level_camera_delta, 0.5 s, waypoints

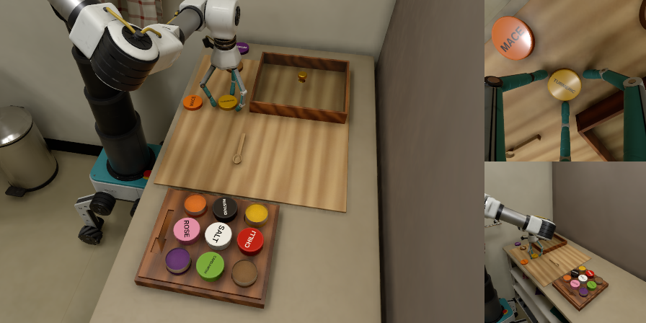R -49 851 932, 0 100 0, 97 0 24, 70, tips 0 -41 199, 36 21 199, -36 21 200. Base. Camera 870, 0 78 63, 100 1 0

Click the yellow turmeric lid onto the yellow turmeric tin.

R500501500500500500468t500552482i439464471m561464471 B500500500
